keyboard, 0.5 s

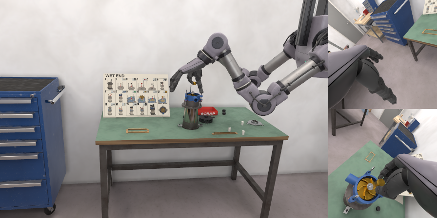R 216 336 1684, 0 100 0, -99 0 -13, 18, tips 15 29 124, 22 62 126, 5 61 125, -12 43 56, -28 40 51. L 106 240 1040, 0 100 0, 98 0 -19, 96, tips 15 12 123, 26 -105 124, 5 -106 125, -16 -106 122, -40 -102 103. Base. Camera 653, 1 30 95, 100 -4 0

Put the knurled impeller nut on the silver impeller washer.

R> a2 f11 s2 x15
